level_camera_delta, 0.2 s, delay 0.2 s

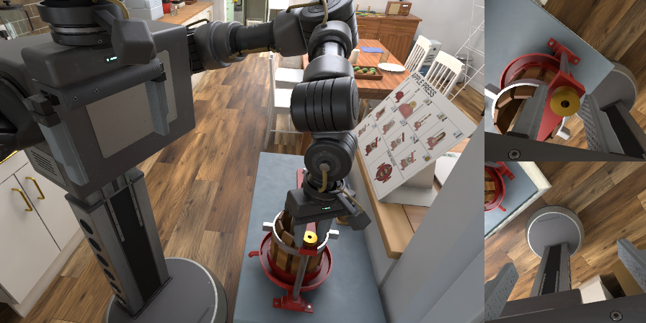R -139 186 279, 0 100 0, -53 0 -85, 110. L 144 458 362, -1 100 -1, -97 -1 -26, 39. Base. Camera 1502, 1 60 80, 100 -1 0

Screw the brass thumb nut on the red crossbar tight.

R500500500 L500499500501467500500 B500500500
